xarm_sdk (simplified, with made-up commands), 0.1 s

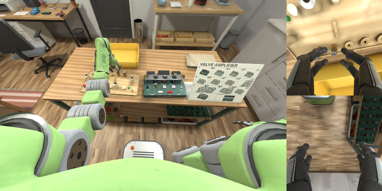R 217 -594 869, 0 0 -100, 100 3 0, 126, tips 18 -74 147, 18 74 147, -18 74 147, -18 -74 147. L 713 270 876, 16 -5 -99, 30 95 0, 34, tips 19 25 147, 18 -25 146, -18 -25 146, -18 25 146. Base. Camera 101 2 1476, 52 2 -86, 4 -100 0
right.set_servo_cartesian([217.4, -594.0, 868.6, -180.0, 0.1, 91.8])
right.set_gripper_position(850)
right.move_thumb(18.4, -73.9, 146.7)
right.move_index(18.4, 73.7, 146.7)
right.move_middle(-18.4, 73.7, 146.7)
right.move_ring(-18.4, -73.7, 146.7)
left.set_servo_cartesian([713.2, 270.2, 875.6, 179.8, 9.5, 162.4])
left.set_gripper_position(231)
left.move_thumb(18.6, 24.8, 146.6)
left.move_index(18.4, -25.5, 146.4)
left.move_middle(-18.4, -24.5, 146.3)
left.move_ring(-18.4, 24.8, 146.2)
base.move(0.0, 0.0, 0.0)

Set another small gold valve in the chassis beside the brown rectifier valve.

right.set_servo_cartesian([217.5, -593.7, 868.6, -179.9, 0.1, 91.8])
right.move_index(18.4, 73.6, 146.7)
right.move_middle(-18.4, 73.6, 146.7)
right.move_ring(-18.4, -73.6, 146.7)
left.set_servo_cartesian([713.4, 270.0, 871.0, 179.9, 9.8, 162.7])
left.set_gripper_position(229)
left.move_thumb(18.6, 24.9, 146.3)
left.move_index(18.4, -25.6, 146.3)
left.move_middle(-18.4, -23.8, 146.2)
left.move_ring(-18.4, 24.9, 146.2)
